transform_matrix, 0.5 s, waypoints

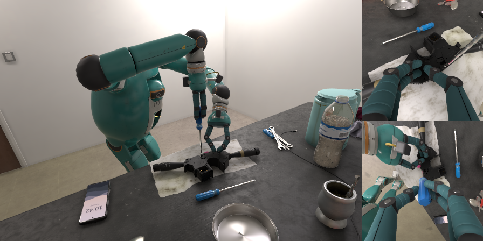R 438 -333 208, 0 0 -100, 35 -94 0, 10, tips 0 -14 145, 12 12 145, -12 15 146. L 495 -313 58, 1 -72 -69, -100 -1 0, 3, tips 0 10 146, 12 -9 146, -12 -9 146. Camera 582 -973 493, -28 86 -42, 96 28 -8
right matrix: 0.937 0.350 0.002 0.438 0.350 -0.937 0.001 -0.333 0.002 0.000 -1.000 0.208; gripper: 0.010; thumb: 0.000 -0.014 0.145; index: 0.012 0.012 0.145; middle: -0.012 0.015 0.146
left matrix: 0.012 -1.000 0.006 0.495 -0.694 -0.012 -0.720 -0.313 0.720 0.004 -0.694 0.058; gripper: 0.003; thumb: 0.000 0.010 0.146; index: 0.012 -0.009 0.146; middle: -0.012 -0.009 0.146

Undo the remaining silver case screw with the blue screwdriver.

right matrix: 0.937 0.350 0.002 0.439 0.350 -0.937 0.001 -0.334 0.002 0.000 -1.000 0.205; gripper: 0.000; thumb: 0.000 0.009 0.134; index: 0.012 -0.006 0.138; middle: -0.012 -0.008 0.135
left matrix: 0.016 -1.000 0.002 0.495 -0.698 -0.012 -0.716 -0.312 0.716 0.010 -0.698 0.052; gripper: 0.005; thumb: 0.000 0.010 0.145; index: 0.012 -0.010 0.146; middle: -0.012 -0.013 0.149
